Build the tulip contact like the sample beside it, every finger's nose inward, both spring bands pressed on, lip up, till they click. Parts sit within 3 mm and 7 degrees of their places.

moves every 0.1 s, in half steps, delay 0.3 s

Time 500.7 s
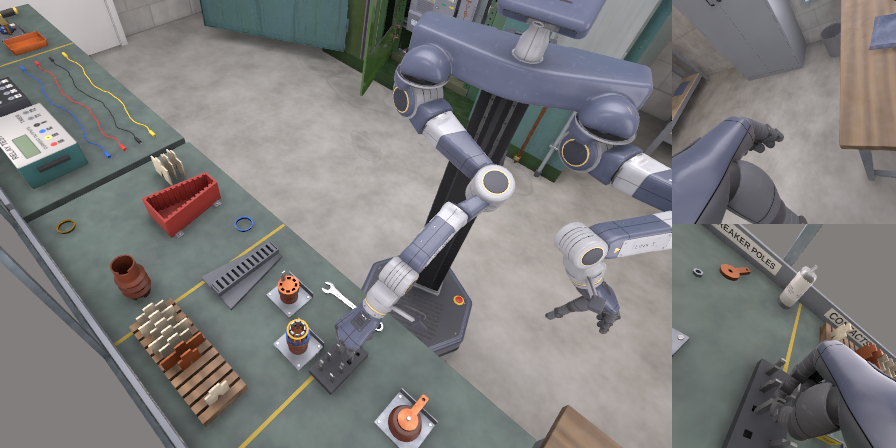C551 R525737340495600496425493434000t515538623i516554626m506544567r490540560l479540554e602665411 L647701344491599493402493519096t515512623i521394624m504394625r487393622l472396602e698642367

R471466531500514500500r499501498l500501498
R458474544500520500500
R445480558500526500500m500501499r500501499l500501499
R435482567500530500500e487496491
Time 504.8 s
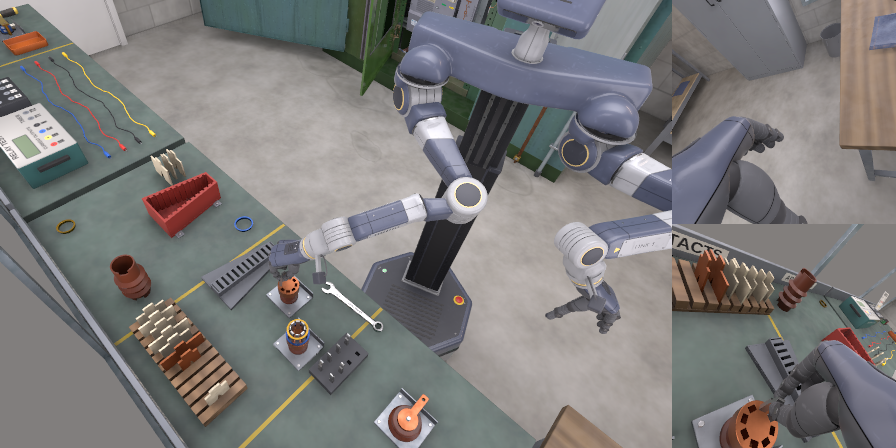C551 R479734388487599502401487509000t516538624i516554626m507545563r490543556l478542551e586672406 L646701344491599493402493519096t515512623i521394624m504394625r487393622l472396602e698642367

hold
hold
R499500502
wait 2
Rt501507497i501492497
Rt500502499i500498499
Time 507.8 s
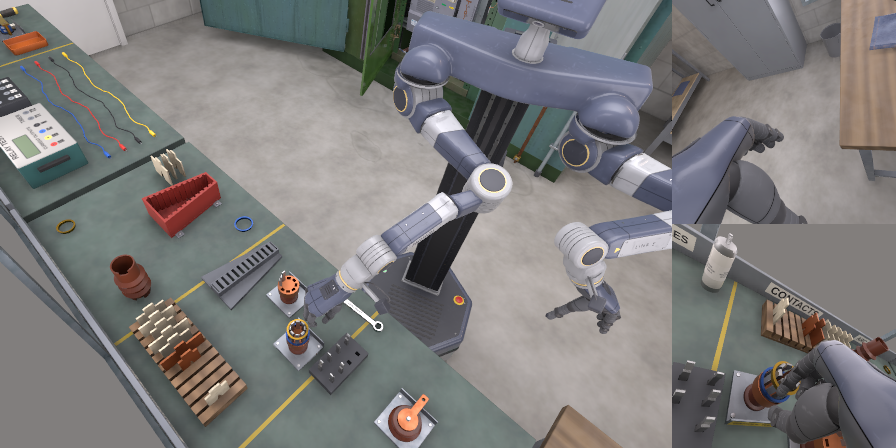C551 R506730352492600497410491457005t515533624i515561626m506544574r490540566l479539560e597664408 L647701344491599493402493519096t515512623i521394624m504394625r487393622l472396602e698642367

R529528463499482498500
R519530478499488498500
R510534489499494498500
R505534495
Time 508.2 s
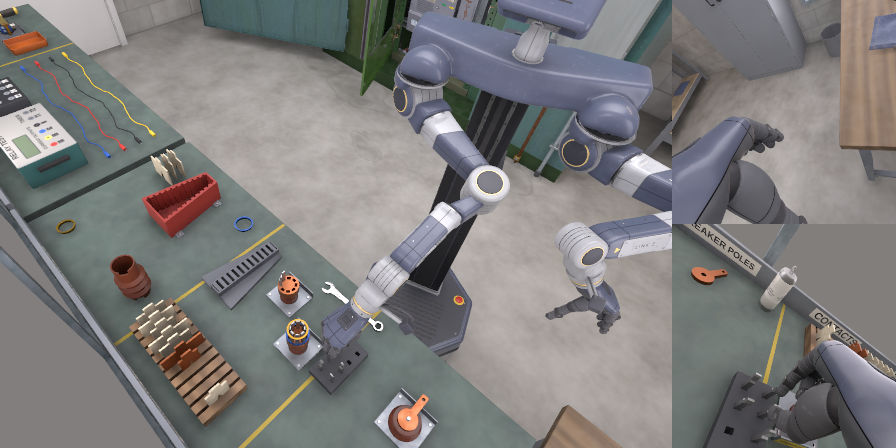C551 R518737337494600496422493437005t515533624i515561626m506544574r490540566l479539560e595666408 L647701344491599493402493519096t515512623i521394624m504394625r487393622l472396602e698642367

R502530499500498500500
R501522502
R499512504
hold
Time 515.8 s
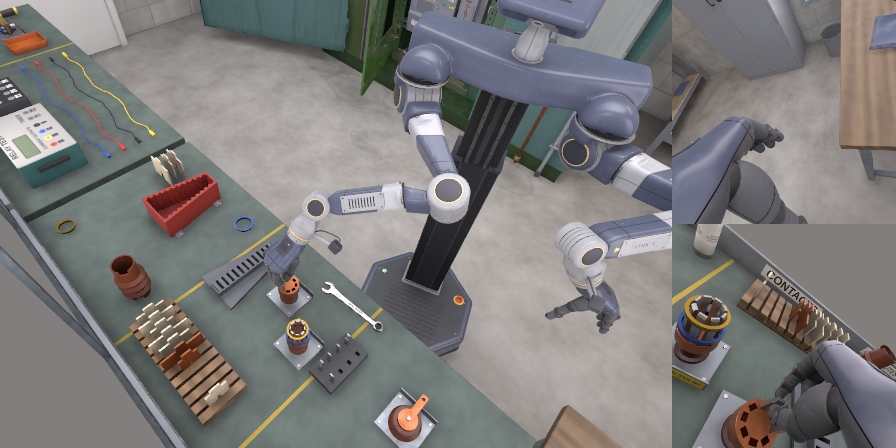C551 R480734385495600496425493435002t515534624i516557626m507545563r490542556l478542551e574665401 L646701344491599493402493519096t515512623i521394624m504394625r487393622l472396602e698642367

R501482502m500499506r500499506l500499503
R502468499i500501500r500499505l501498505e503476495
R509464495t500499500m499501504r500499505e509472495
R518468491r500500502e518470497
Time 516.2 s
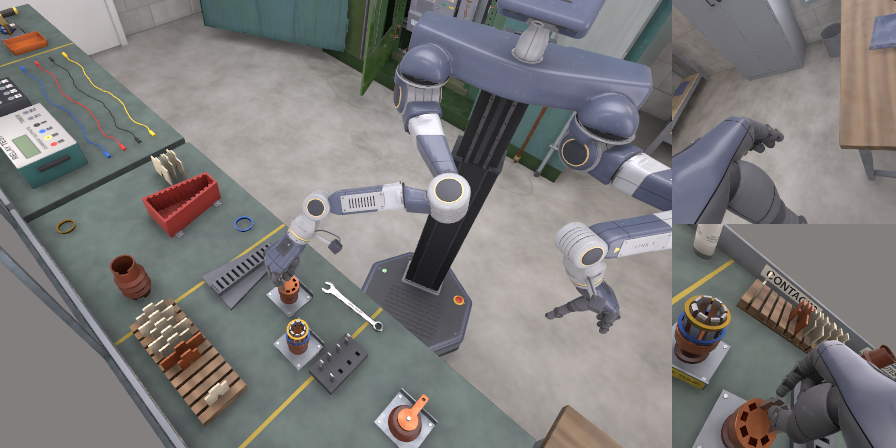C551 R480733385495600496425493435003t515533624i516560626m507543569r490541561l478540555e574664401 L646701344491599493402493519096t515512623i521394624m504394625r487393622l472396602e698642367

R528482482r500500502l500500502
R540496473m500500502r500500501
R558508460
R571516450e560486517
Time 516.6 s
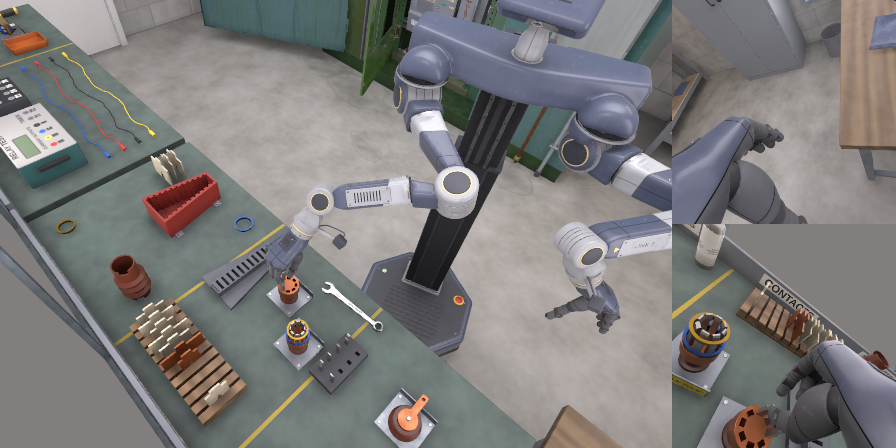C551 R484726382495600496425493435005t515533624i516561626m506543573r490540565l479539559e578658400 L646701344491599493402493519096t515512623i521394624m504394625r487393622l472396602e698642367

R580522443e559482519
R585522440e558480522
R587522439e549472520
R584522442e535466515
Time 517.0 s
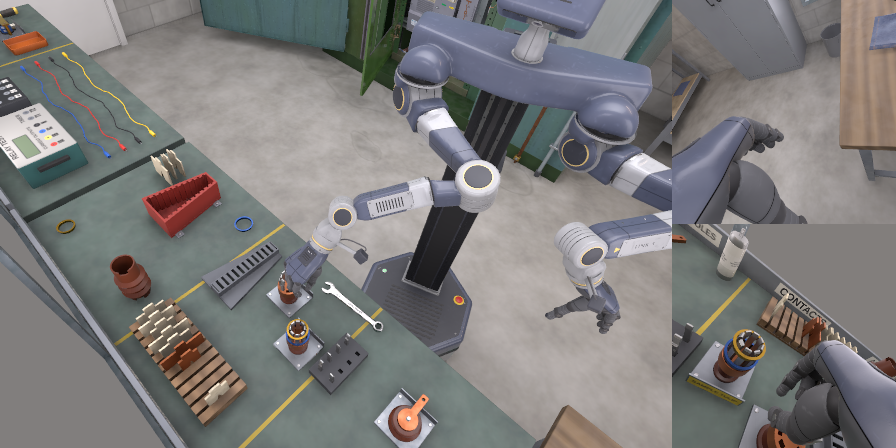C551 R498730371495600496425493435005t515533624i516561626m506543574r490540566l478539560e591656404 L646701344491599493402493519096t515512623i521394624m504394625r487393622l472396602e698642367

R571520450e521466509
R558520460e509472504
R540524471
R526528483
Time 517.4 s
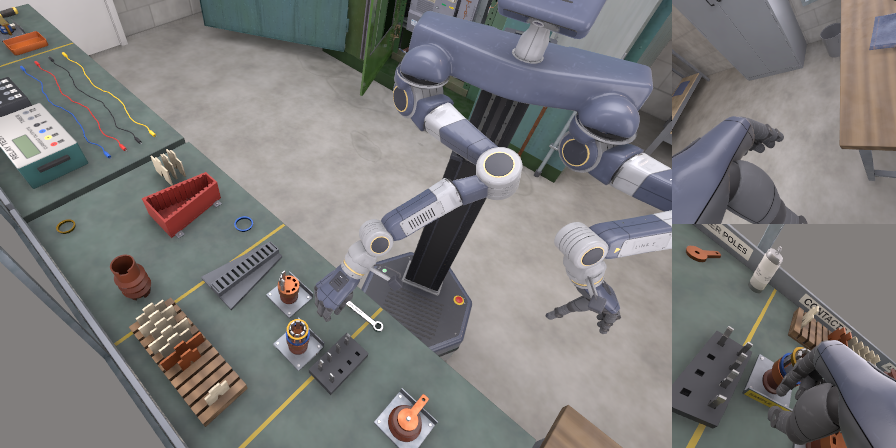C551 R516734359495600496425493435005t515533624i516561626m506543574r490540566l478539560e600649408 L647701344491599493402493519096t515512623i521394624m504394625r487393622l472396602e698642367

R515534494
R508534498
R501530502
R499522502
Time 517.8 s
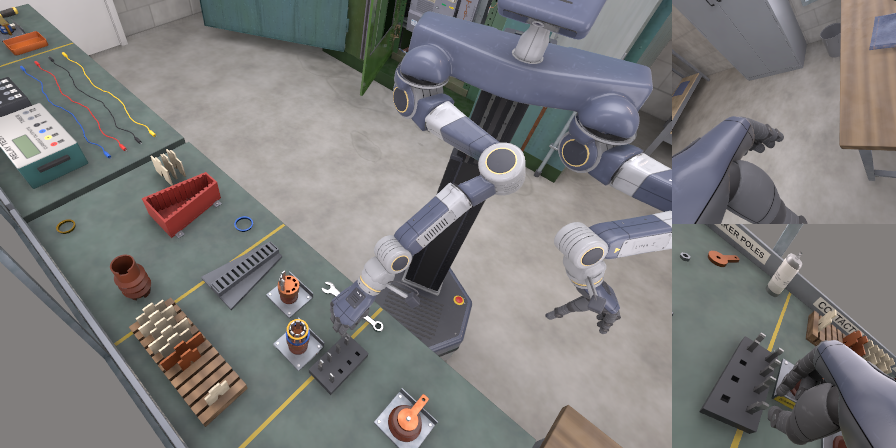C551 R523741353495600496425493435005t515533624i516561626m506543574r490540566l478539560e600649408 L646701344491599493402493519096t515512623i521394624m504394625r487393622l472396602e698642367

R499512504
hold
hold
hold
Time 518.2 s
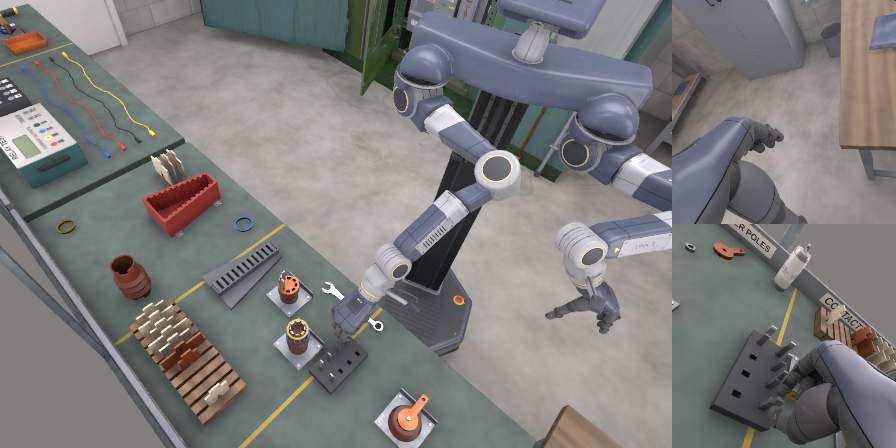C551 R524746353495600496425493435005t515533624i516561626m506543574r490540566l478539560e599653408 L646701344491599493402493519096t515512623i521394624m504394625r487393622l472396602e698642367

hold
hold
R497498503
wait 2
Ri500499500
Rt500504500i501494500
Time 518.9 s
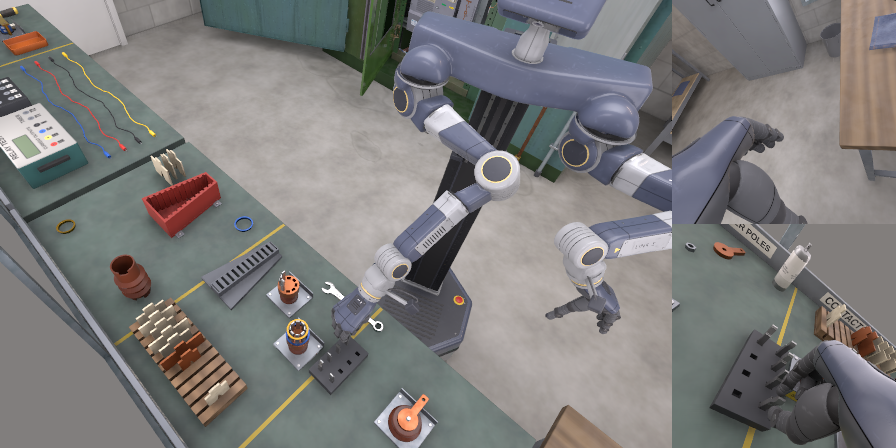C551 R524746353495600496425493435005t515533624i516561626m506543574r490540566l478539560e599653408 L646701344491599493402493519096t515512623i521394624m504394625r487393622l472396602e698642367

hold
Ri501494500
Rt499504500i500494499
Rt500502501i500497500
Rt500503499i500495498m500500499r500500499
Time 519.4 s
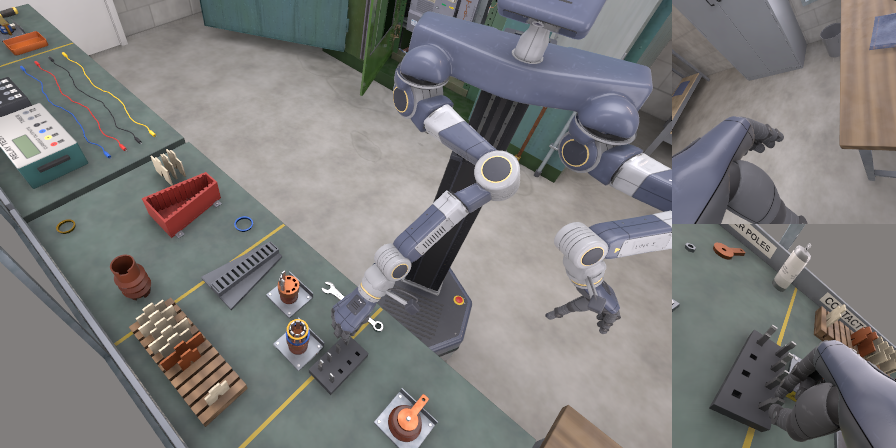C551 R524746353495600496425493435000t515536624i517556626m506543574r490540566l478539560e599653408 L647701344491599493402493519096t515512623i521394624m504394625r487393622l472396602e698642367

Rt501508497i501491497m500500497r500500497l501500498
Rt501511495i502489495
R499490504m500500497r500500497l501500497
R499474504t501512496i502489496m500500497r500500497e499478498
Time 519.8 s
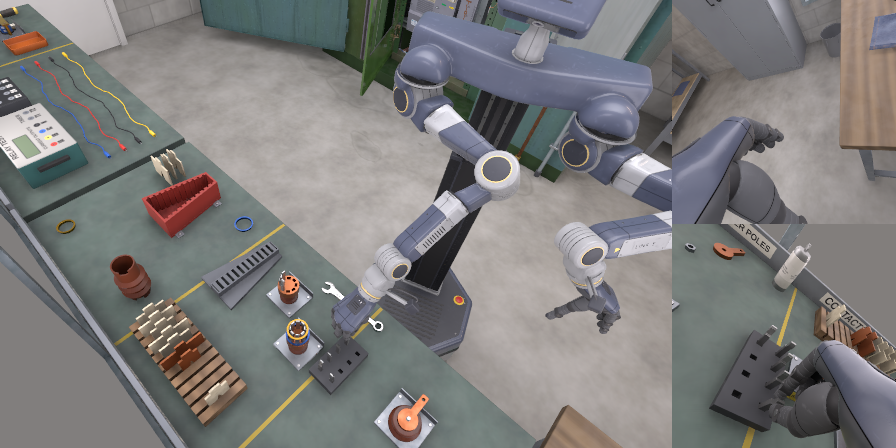C551 R524746353495600496425493435000t515536625i516553626m506543573r490540565l479539559e599653408 L647701344491599493402493519096t515512623i521394624m504394625r487393622l472396602e698642367

R495458505498498501500m500500497r500500497l501500497e502470499
R492446508500496500500m500500497r500500497
R482446517500492500500
R472454526500486500500t502511497i502488496m500500497r500501497l500500498
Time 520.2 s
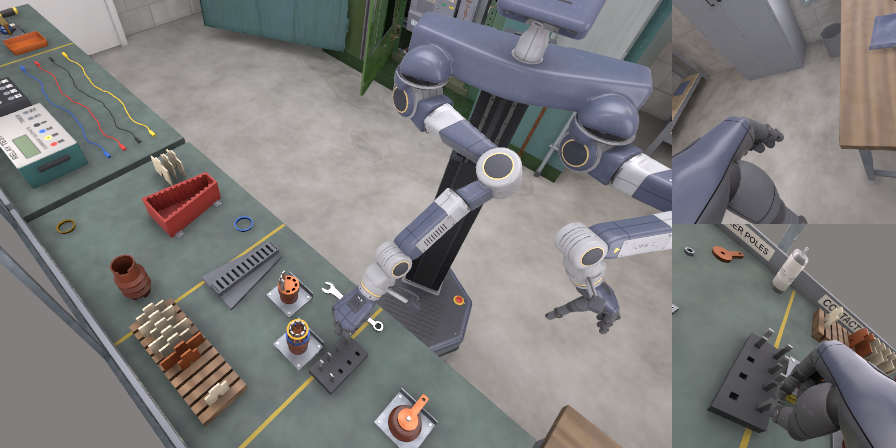C551 R523741353495600495425493434000t515537624i516554626m506544569r490540561l479539556e600650408 L646701344491599493402493519096t515512623i521394624m504394625r487393622l472396602e698642367

R456462537500476500500
R440466545499468498500m500500497l500501498
R428464555499460498500e445540473
R423462560500456500500m500501498r499501499l500501499e416526465
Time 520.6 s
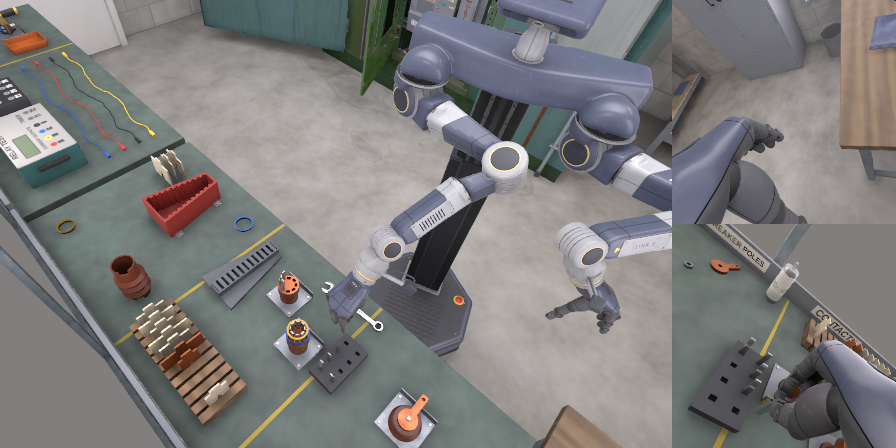C551 R519731357495600495431493428000t515537624i517553626m506544566r490540559l479539553e601648409 L647701344491599493402493519096t515512623i521394624m504394625r487393622l472396602e698642367

R421462561500456500500e399516463
R422462563500456500500e383510467
R427466559500458500500m500501499r500501499l500501499e382506476
R437470552499462498500e389502486
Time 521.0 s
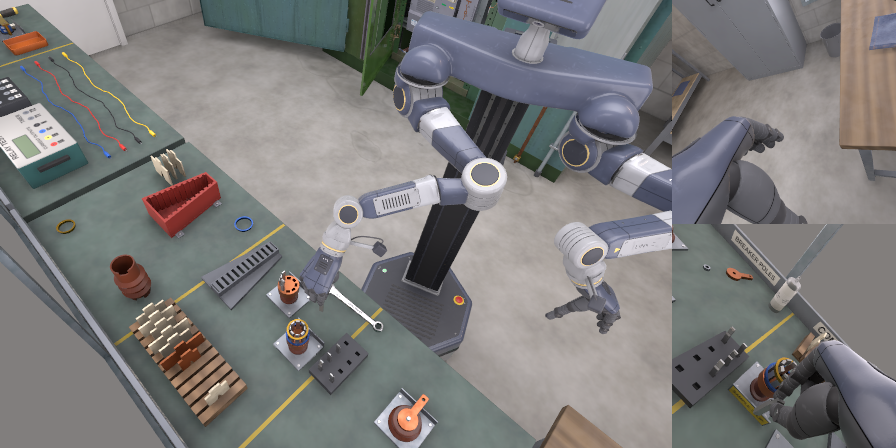C551 R503724368497600494454493411000t515537624i517553626m506544564r490541557l479540552e591656404 L646701344491599493402493519096t515512623i521394624m504394625r487393622l472396602e698642367

R451480542499470498500e410504495
R463492531499478498500e428502501
R475510521500486500500
R483524515500490500500
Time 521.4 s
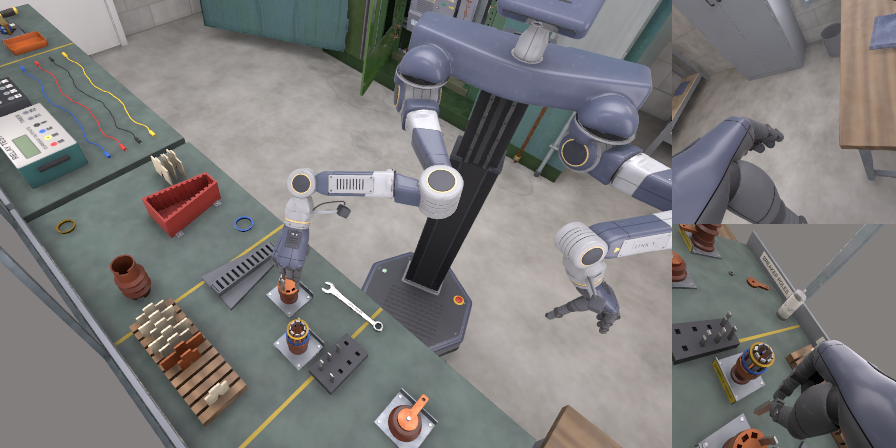C551 R487716380499600493484493401000t515537624i517553626m506545563r490542556l478541551e562658398 L646701344491599492402493519096t515512623i521394624m504394625r487393622l472396602e698642367

R490538511
R497544505
R501540502
R501530502
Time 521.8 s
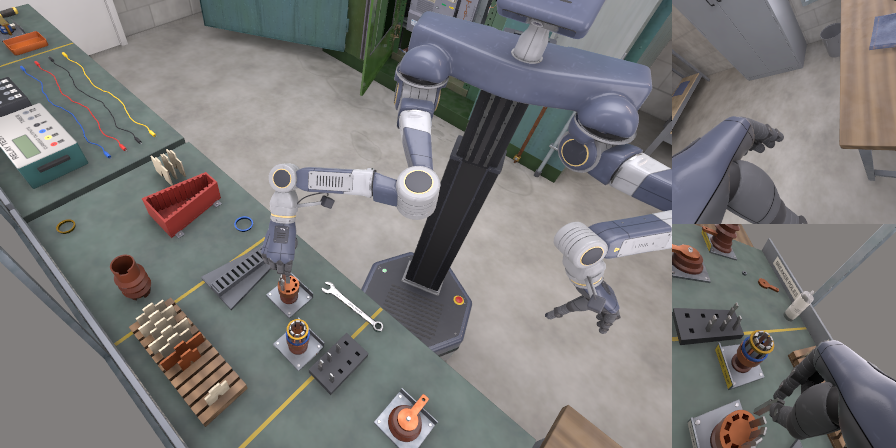C551 R483720384500600493493493400000t515537624i517553626m506545563r490542556l478541551e555660399 L646701344491599493402493519096t515512623i521394624m504394625r487393622l472396602e698642367

R501518502
hold
hold
hold
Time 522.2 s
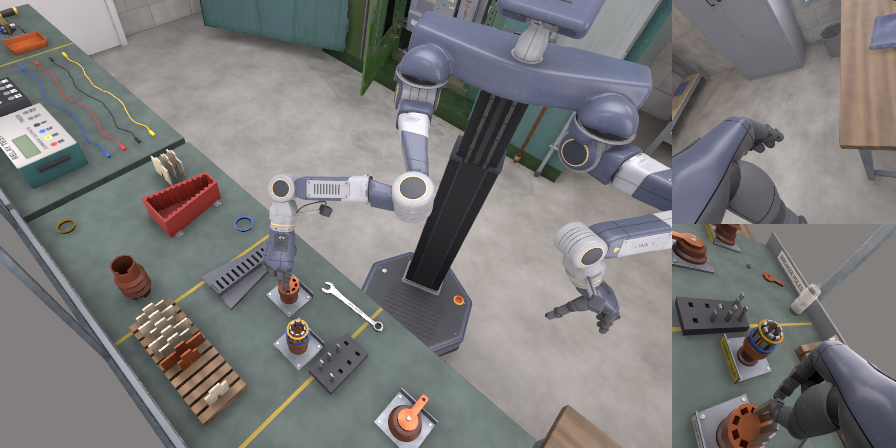C551 R483728384500600493493493400000t515537624i517553626m506545563r490542556l478541551e554665400 L646701344491599493402493519096t515512623i521394624m504394625r487393622l472396602e698642367

hold
hold
Rt503512496r500501499
R502498501
Re498494499
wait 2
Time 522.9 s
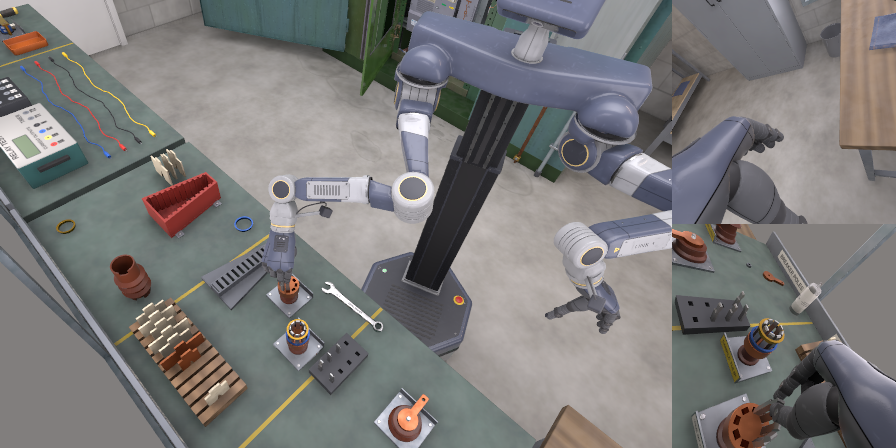C551 R483728384500600493493493401000t515537624i517553626m506545563r490542556l478541551e554665400 L646701344491599493402493519096t515512623i521394624m504394625r487393622l472396602e698642367

R499500504498498501500
R499502504490496503500
R502504506487496506500
R502504506
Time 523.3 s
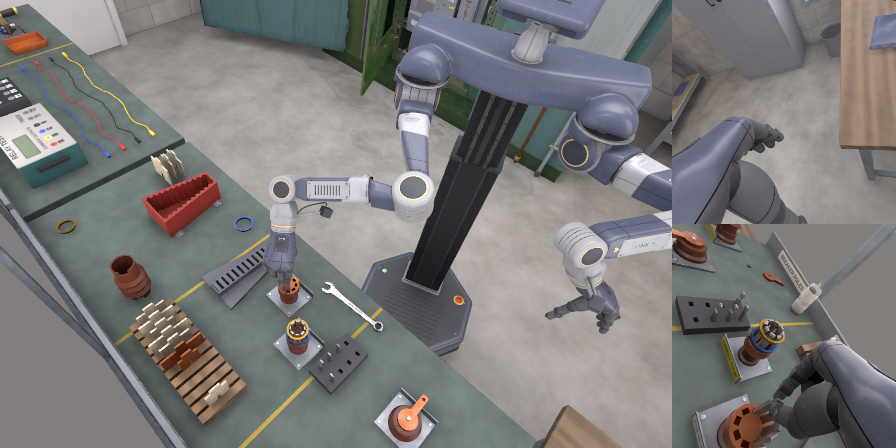C551 R483728384500600493493493400000t516537624i517553626m506545563r490543556l478541551e554664400 L646701344491599493402493519096t515512623i521394624m504394625r487393622l472396602e698642367

R501504502
R500506500
R501506502
R499508502
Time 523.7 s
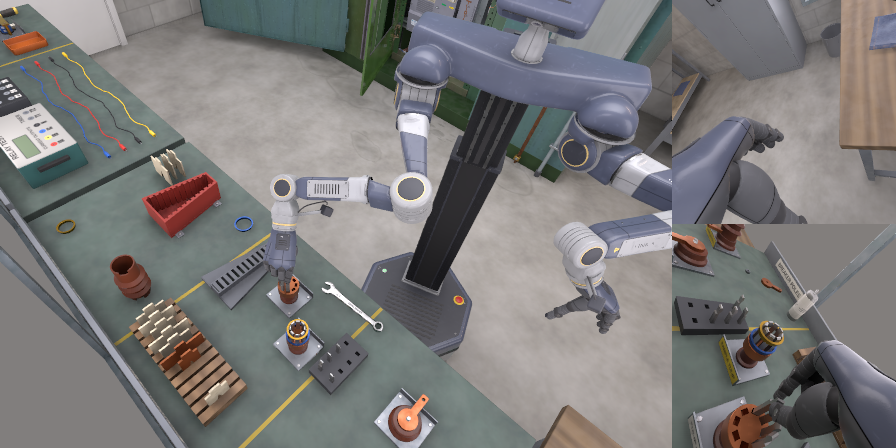C551 R483729384497599487495487401000t516537624i517553626m506545563r490543556l478541551e553666400 L646701344491599493402493519096t515512623i521394624m504394625r487393622l472396602e698642367

R499510502
R501510504
R501510504
R501510502
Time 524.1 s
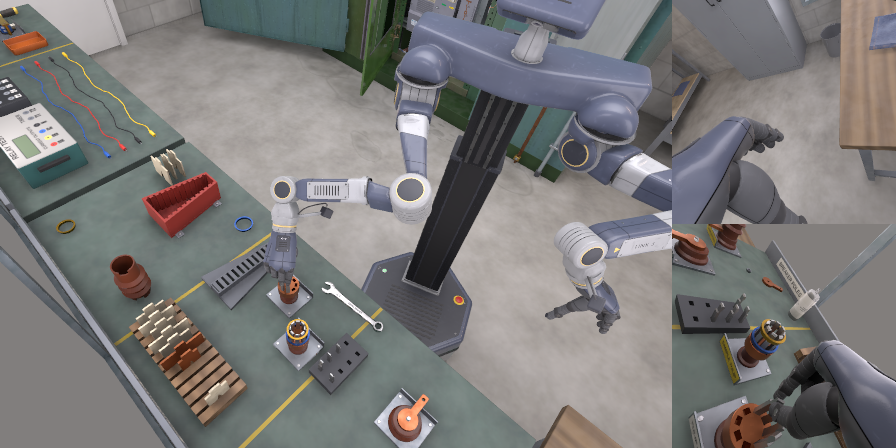C551 R483731384497599487495487401000t516537624i517553626m506545563r490543556l478541551e553667401 L646701344491599493402493519096t515512623i521394624m504394625r487393622l472396602e698642367

R501508502
hold
hold
Rt501508497i501492497
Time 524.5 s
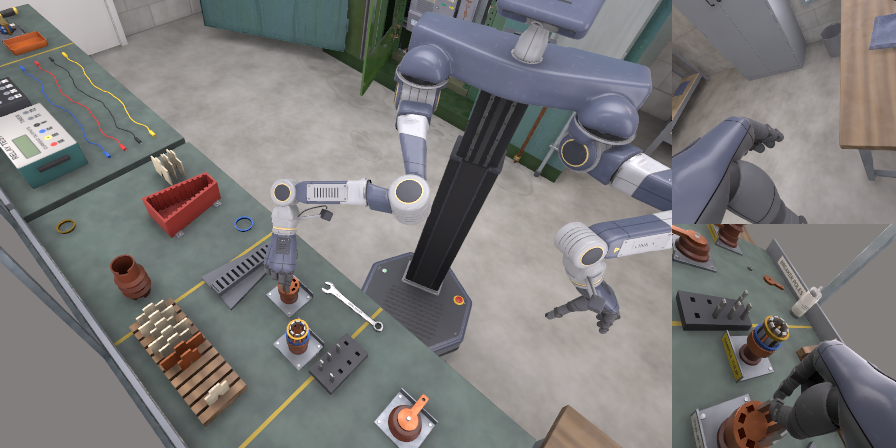C551 R483733384497599487495487401000t516537624i517553626m506545563r490543556l478541551e553668401 L646701344491599493402493519096t515512623i521394624m504394625r487393622l472396602e698642367

R499500502t500502499i500498499
Rt500499500i500501500
Rt500498500i500502500
Rt500497500i500503500
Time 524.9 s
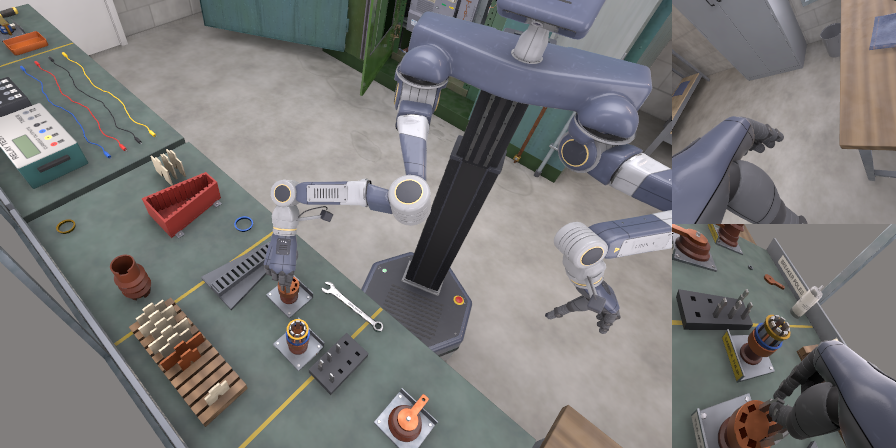C551 R483734384497599487495487401000t516537624i517553626m506545563r490543556l478541551e553668401 L646701344491599493402493519096t515512623i521394624m504394625r487393622l472396602e698642367

Rt500496500i499505500m500500501r500500501
Ri499506500m500501503r500499502l501498503
Rt500499500m500498507r500498506l500498505
R501496502t500501500m500498508r500499504l500499504
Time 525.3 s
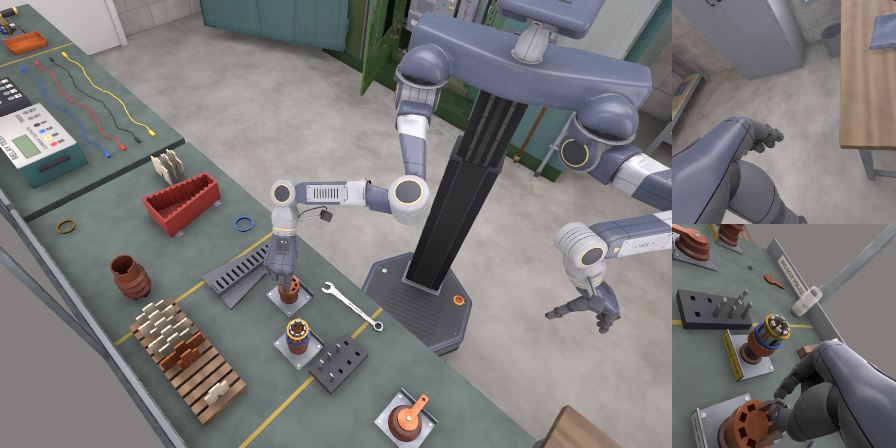C551 R483734384497599487495487401002t515534624i517556626m506545563r490543556l478541551e553668401 L646701344491599493402493519096t515512623i521394624m504394625r487393622l472396602e698642367

R501482502i500500499r500499506l500500502e499486496
R502468499m500500502r500499505l500500502e500476494
R509464494500504500500m500500502
R515468488500510500500m500500502
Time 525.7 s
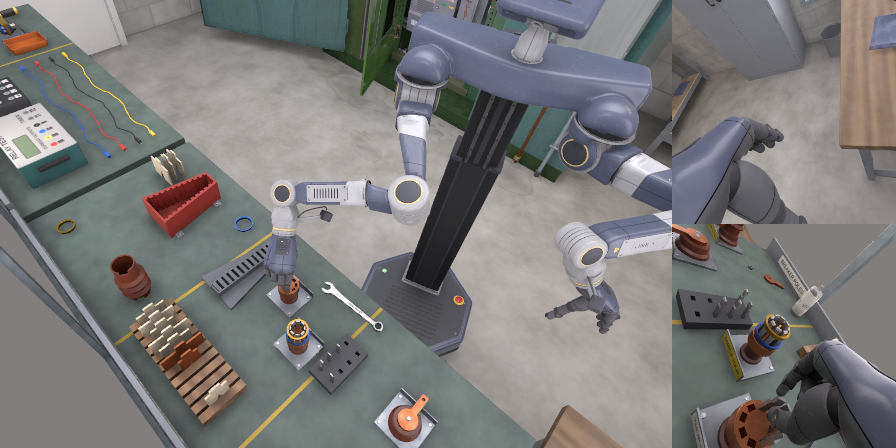C551 R483733384497599487495487401005t515532624i516562626m506544570r490541561l478540555e553667401 L646701344491599493402493519096t515512623i521394624m504394625r487393622l472396602e698642367

R523480479500516500500m500500502r500500501l501500502
R532492466501522498500m500500502
R545504453501530498500m500500501e581482499
R556512439502538499500l500500501e597476505
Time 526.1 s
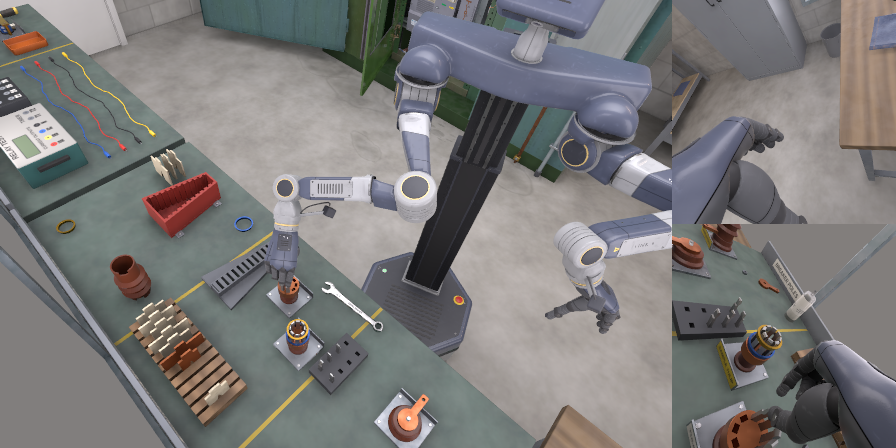C551 R485727382497599487492487401004t515533624i516561625m506543573r490540565l478539557e556663400 L646701344491599492402493519096t515512623i521394624m504394625r487393622l472396602e698642367

R564518431504544499500e609476514
R570522427503546497500e598472519
R569524426503548497500e580462520
R564526429504546499500e549450514
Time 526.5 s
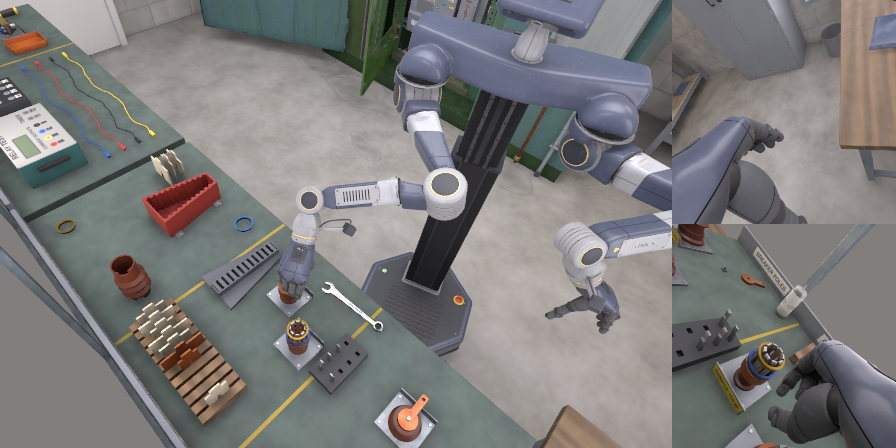C551 R496728370495599490466489407004t515533624i516561625m506543574r490540566l479539559e579658400 L646701344491599493402493519096t515512623i521394624m504394625r487393622l472396602e698642367

R552524440502540499500
R541522452500532500500e500456500 Le498498499
R528524466500522500500e498488499 Le498502499
R517526479498514501500e502518499
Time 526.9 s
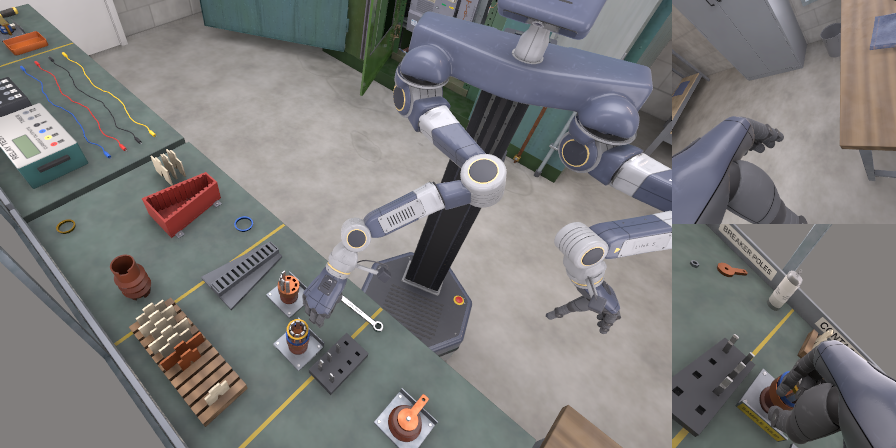C551 R509733356495600494439493421004t515533624i516561625m506543574r490540566l479539559e591651403 L647701344491599493402493519096t515512623i521394624m504394625r487393622l472396602e698641367

R510532491500510500500e507538504
R506534498e503542503
R502530501e496530501
R497526505e494526500
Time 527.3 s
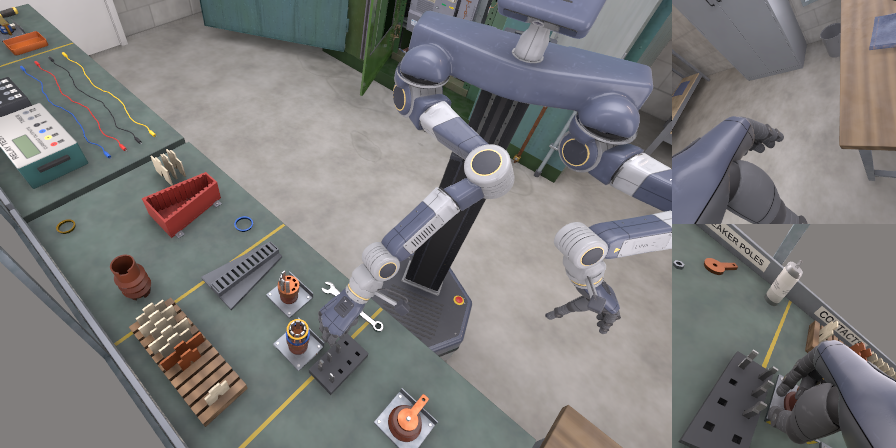C551 R516739347494600495426493433004t515533624i516561625m506543574r490540566l479539559e591647404 L646701344491599493402493519096t515512623i521394624m504394625r487393622l472396602e698642367

R497512505
hold
hold
hold
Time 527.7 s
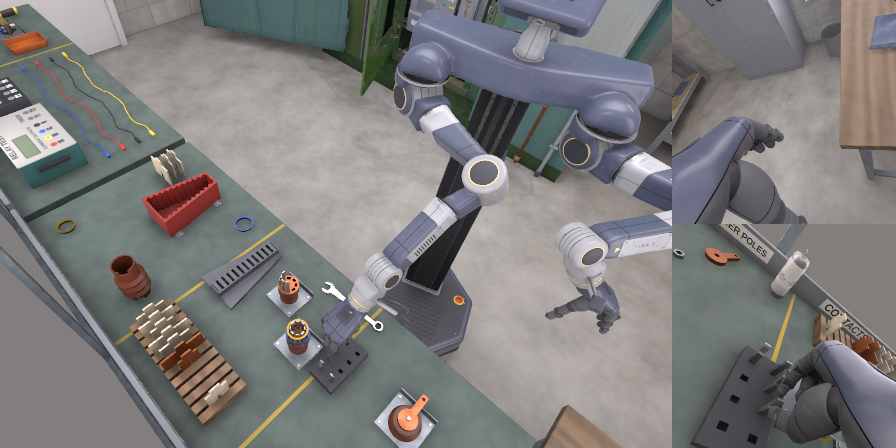C551 R517746346494600496425493434004t515533624i516561625m506543574r490540566l479539559e592654404 L646701344491599493402493519096t515512623i521394624m504394625r487393622l472396602e698641367

hold
R499500502
Rt500504500i500497500
hold
Rt500504500
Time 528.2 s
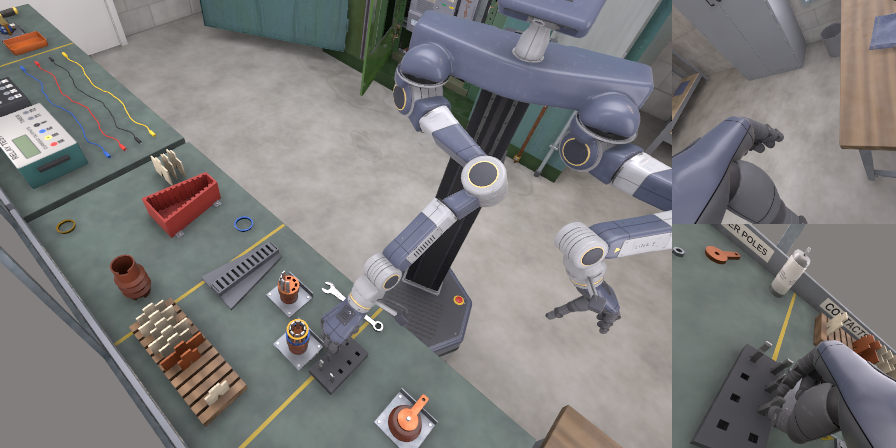C551 R517746346494600496425493434004t515533624i516561625m506543574r490540566l479539559e592654404 L647701344491599493402493519096t515512623i521394624m504394625r487393622l472396602e698641367

R499498504t500504500i500497500
Rt500504500
Rt500504500i501497500
Rt500503499i500498499
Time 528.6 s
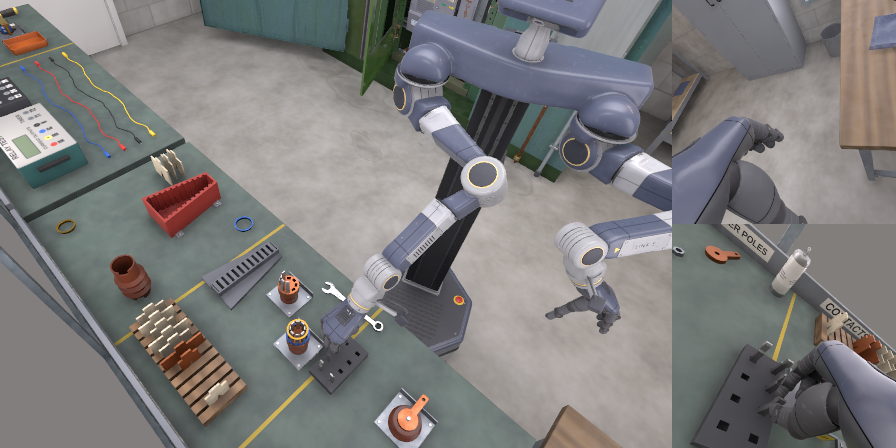C551 R517746346494600496425493434000t515537624i516558625m506543574r490540566l479539559e592654404 L646701344491599493402493519096t515512623i521394624m504394625r487393622l472396602e698641367

Rt500506497i501493497m500500498r500500498l500500498
Rt501510496i502490496m500500497r500500497
Rm500500497l501500497
R499490502i501491497m500500497r500500497
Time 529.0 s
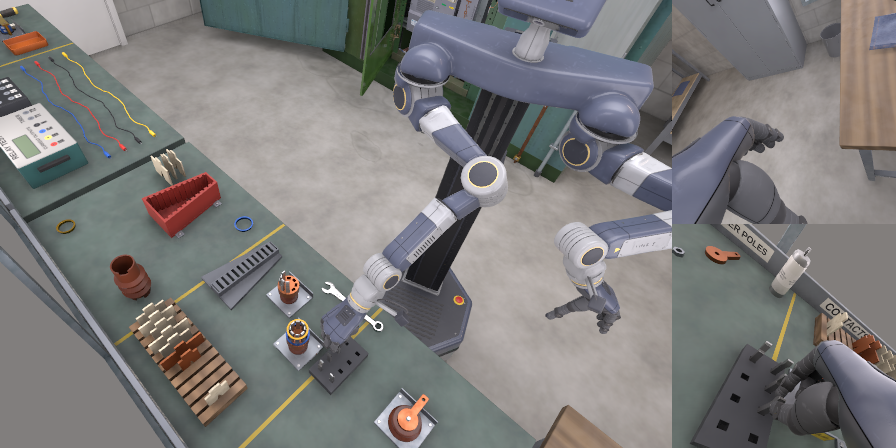C551 R517746346494600496425493434000t515539625i516557625m506543574r490540566l479539559e592654404 L647701344491599493402493519096t515512623i521394624m504394625r487393622l472396602e698641367

R499472504m500500497r500500497l501501498
R498456507m500500497r500500497l500500498
R493444512m500500497r500500497l500500498e504458499
R485444523e499456498
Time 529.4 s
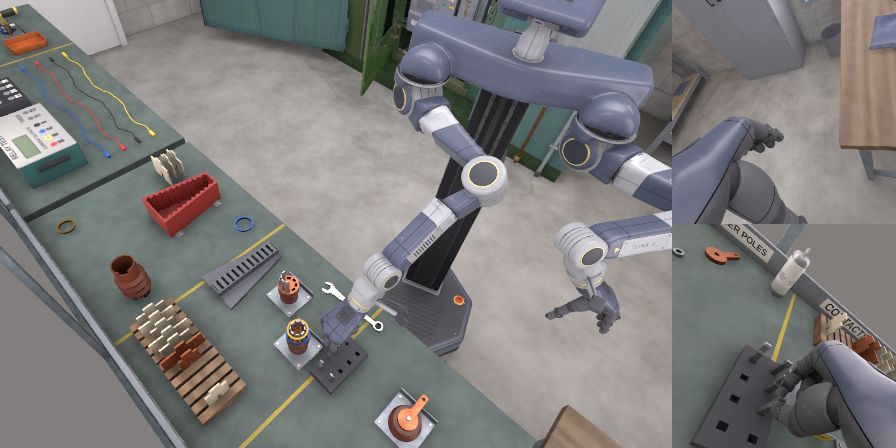C551 R517745346494600496425493434000t515539624i516556625m506544570r490540562l479539556e592654404 L646701344491599493402493519096t515512623i521394624m504394625r487393622l472396602e698641367

R476452535m500500497r500501497l500501498e496460499
R465460553e496476499
R453464571m500500497l500501498
R445462581r499501499
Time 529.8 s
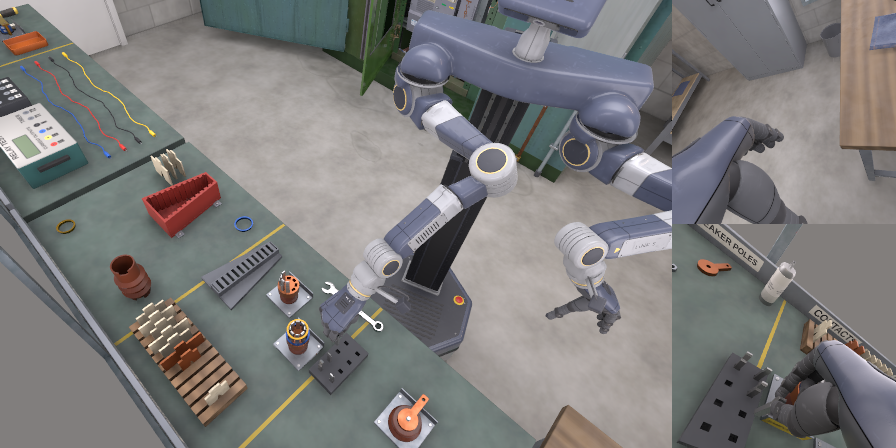C551 R514732350494600496425493434000t515539624i516556625m507544567r491540559l479540553e593644405 L647701344491599493402493519096t515512623i521394624m504394625r487393622l472396602e698642367

R443464588
R441460588m500501498r499501499l500501499e472504489
R439460589e463500485
R442464586e458502484
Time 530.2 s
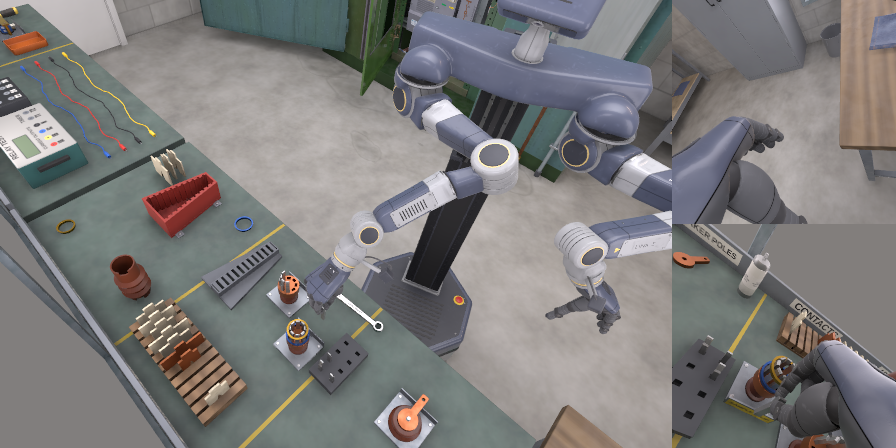C551 R503724366494600496425493434000t515539624i516556625m507544564r490541557l478541551e593644404 L646701344491599493402493519096t515512623i521394624m504394625r487393622l472396602e698642367

R450470578r500502499e457498485
R459480563
R469492546
R480508532
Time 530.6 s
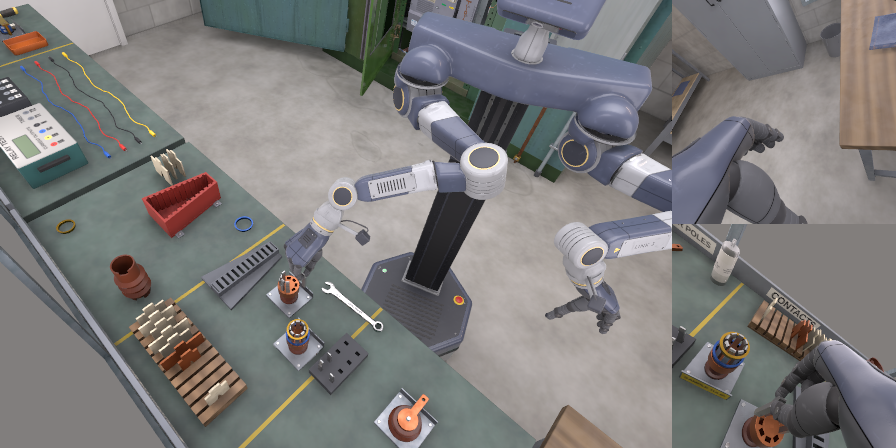C551 R491716384494600496425493434000t515539624i516556625m507545562r490542556l478542551e585644401 L646701344491599493402493519096t515512623i521394624m504394625r487393622l472396602e698642367

R489524520
R494540510
R499550504e492536500
R501546504e492526500
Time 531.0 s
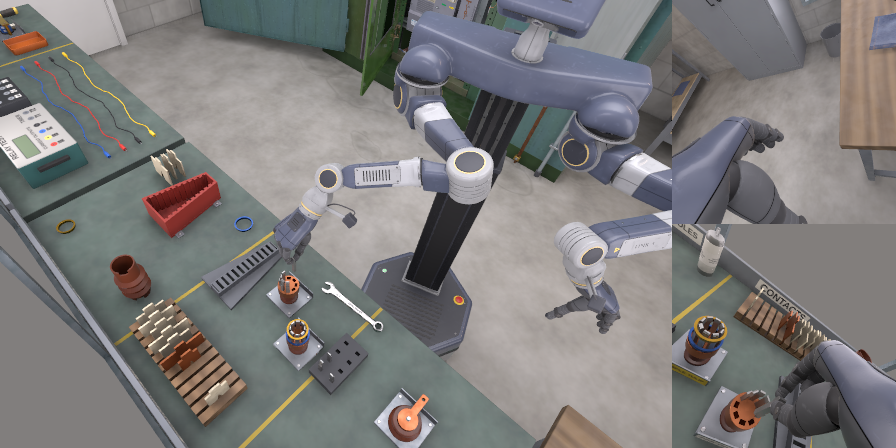C551 R486718391494600496425493434000t515539624i516556625m507545562r490543555l478542551e579648399 L646701344491599493402493519096t515512623i521394624m504394625r487393622l472396602e698642367

R499534502e496524501
R499520502e496516501
Re498506501
hold
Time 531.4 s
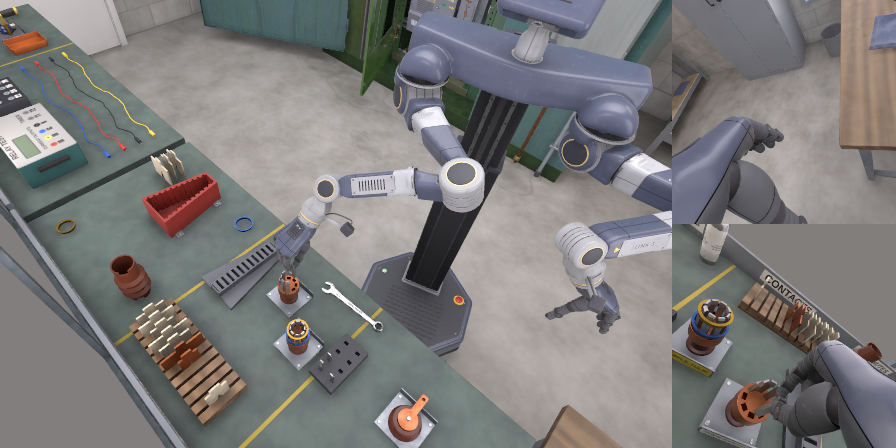C551 R486727391494600496425493434000t515539624i516556625m507545562r490543555l478542551e577654400 L646701344491599493402493519096t515512623i521394624m504394625r487393622l472396602e698642367

hold
R501500502
R501502502
R502504501
R502506501
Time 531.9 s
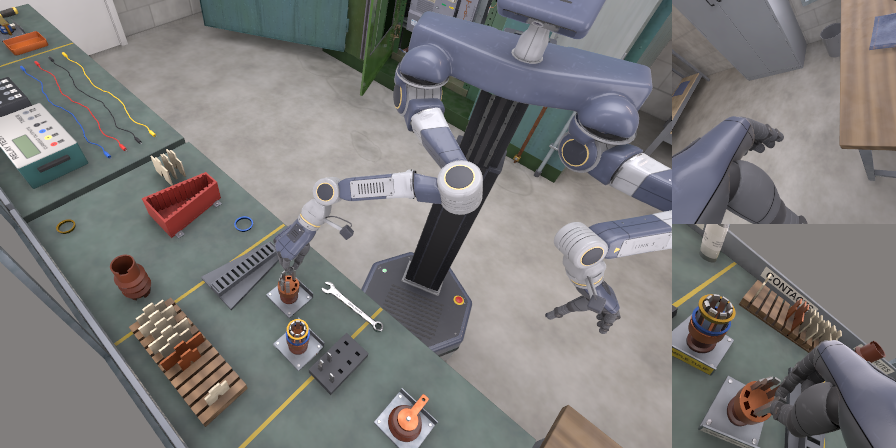C551 R486728391494600496425493434000t515539624i516556625m507545562r490543555l478542551e577655400 L646701344491599493402493519096t515512623i521394624m504394625r487393622l472396602e698642367

R501506502
R499506502
R499506502
R499506502
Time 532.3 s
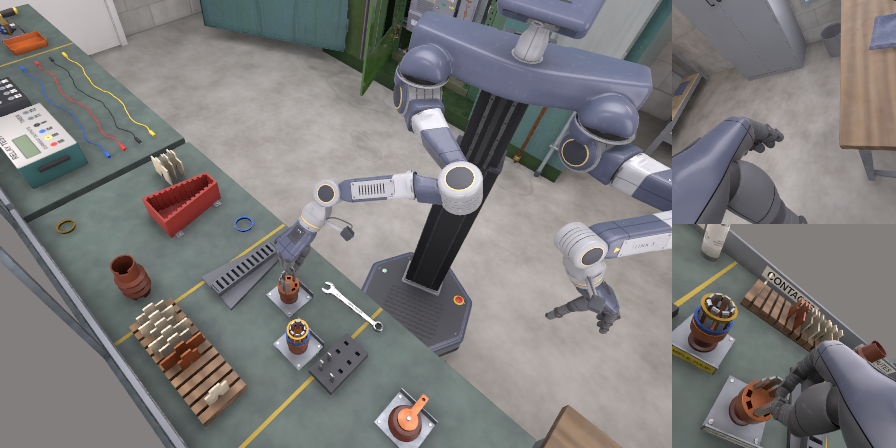C551 R487730391494600496425493434000t515539624i516556625m507545562r490543555l478542551e578656400 L646701344491599493402493519096t515512623i521394624m504394625r487393622l472396602e698642367

R499508502
R499510504
R499510504
R501510502
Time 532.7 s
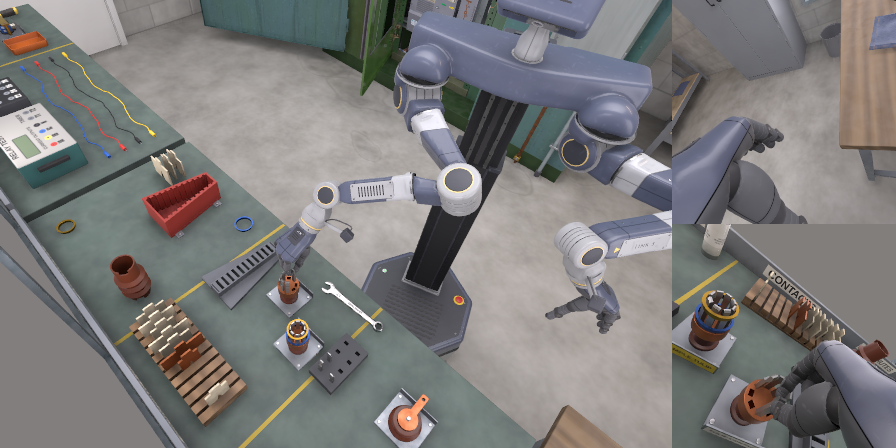C551 R486731391494600496425493434000t515539624i516556625m507545562r490543555l478542551e578657400 L646701344491599493402493519096t515512623i521394624m504394625r487393622l472396602e698642367

R501510502
hold
hold
hold
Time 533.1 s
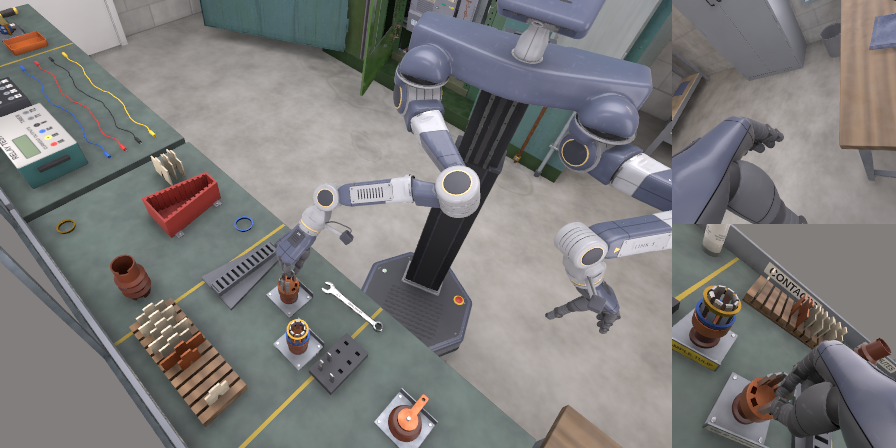C551 R486734391494600496425493434000t515539624i516556625m507545562r490543555l478542551e578659400 L646701344491599493402493519096t515512623i521394624m504394625r487393622l472396602e698642367

Rt501505499i501496499
Rt500501500i500499500
Rt500498500i500501500
Rt500497500i500502500
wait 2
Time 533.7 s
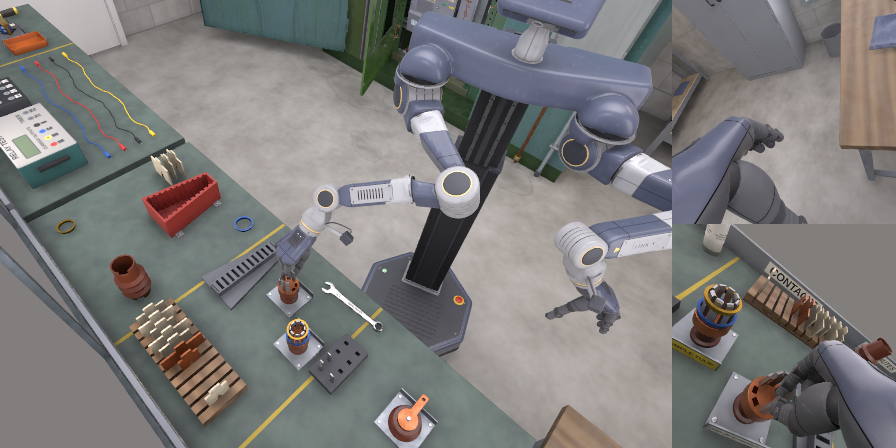C551 R486734391494600496425493434000t515538624i516557625m507545562r490543555l478542551e578659400 L646701344491599493402493519096t515512623i521394624m504394625r487393622l472396602e698642367

Rt500498500m500500502r500499502l500499501
Rt500498500i499501500m500499507r500496504l501497503
R499490502t500498500i499502500m500499505r500499505l500499504
R501476502t500498500m500499507r500499503l500499503
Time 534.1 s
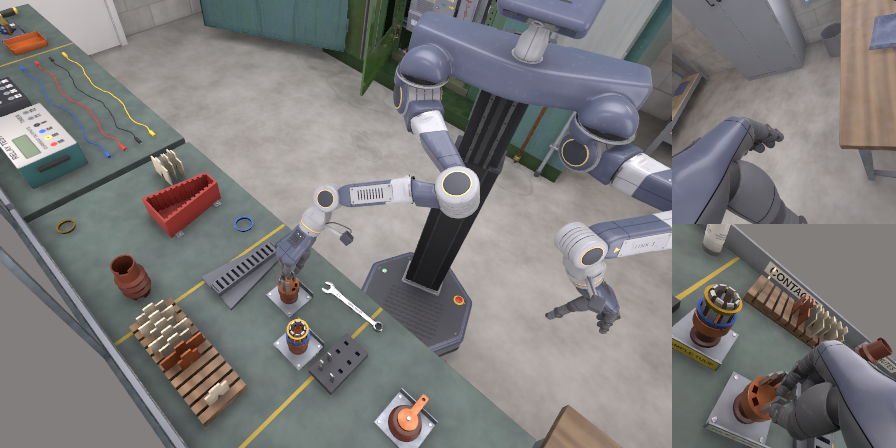C551 R486734391494600496425493434001t515536624i516559625m507545563r490543556l478542551e578659400 L646701344491599493402493519096t515512623i521394624m504394625r487393622l472396602e698642367

R503464495m500500505r500500506l501499506e501464496
R507460486m499500505
R514468474r500500504
R521484461m500500502r500500502
